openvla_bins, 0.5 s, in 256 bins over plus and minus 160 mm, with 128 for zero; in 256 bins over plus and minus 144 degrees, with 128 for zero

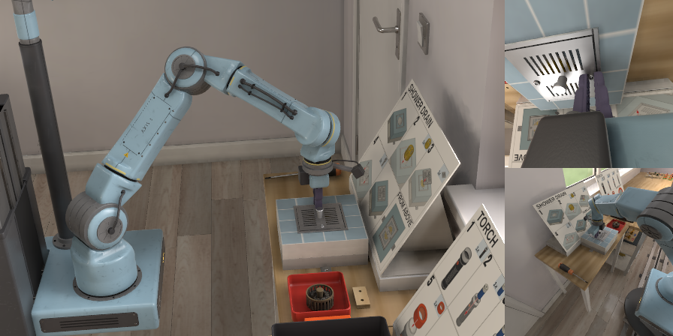R 153 80 1858, 5 87 49, -11 -49 87, 7. Base. Camera 1078, -5 -87 -49

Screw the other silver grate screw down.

126 128 129 130 156 144 0 128 128 128
